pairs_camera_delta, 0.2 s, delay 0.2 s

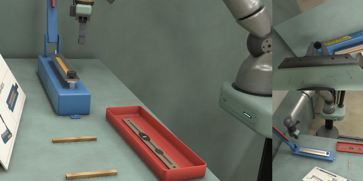R -181 -171 1448, -10 95 31, 7 31 -95, 23. Camera 422, 9 -95 -31

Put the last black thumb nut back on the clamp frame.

position x=-20 y=+3 z=-78 rotation rx=+4.1 ry=-38.5 rz=-12.8 grip=-23
